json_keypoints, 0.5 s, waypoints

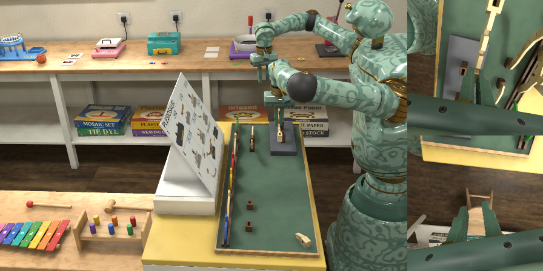R 508 -276 179, -1 0 -100, 94 34 -1, 24. L 451 43 137, 0 1 -100, 100 2 0, 5. Base. Camera 516 1536 927, 13 -86 -49, -99 -12 -5
{"right": {"points": [508.5, -275.6, 299.3, 487.2, -283.2, 179.4, 528.2, -268.4, 179.2]}, "left": {"points": [450.9, 42.3, 256.7, 463.3, 43.2, 136.7, 438.1, 42.8, 136.7]}, "base": [0.0, 0.0, 0.000]}

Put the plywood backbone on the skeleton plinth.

{"right": {"points": [508.5, -275.5, 299.5, 487.1, -283.1, 179.7, 528.1, -268.3, 179.3]}, "left": {"points": [430.7, -38.5, 243.2, 440.7, -38.5, 123.2, 420.7, -38.8, 123.2]}, "base": [0.1, 0.0, 0.000]}
